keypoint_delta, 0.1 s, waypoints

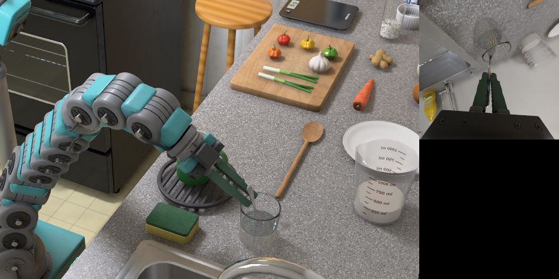R 105 893 964, 77 58 -28, 58 -44 68, 8. Camera 1947, 2 62 79, 100 -4 0

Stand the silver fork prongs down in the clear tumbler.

R500503501504496504495504493
